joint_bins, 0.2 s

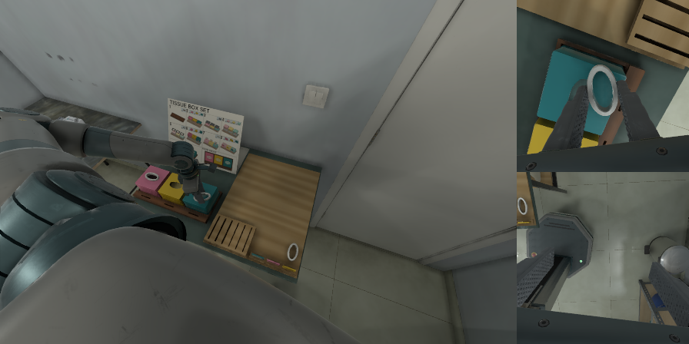R joints 105 69 -70 139 -60 107 -104, 351 -329 551, 0 0 -100, 0 -100 0, 128. L joints 17 79 -58 124 55 -65 -1, 335 448 117, 0 0 -100, -77 -63 0, 39. Torso joints 922. Base. Camera 116 38 838, 50 30 -81, 52 -86 0

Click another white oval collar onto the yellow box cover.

128 128 128 128 128 128 128 255 126 143 126 111 147 149 74 56 128 128 128 128
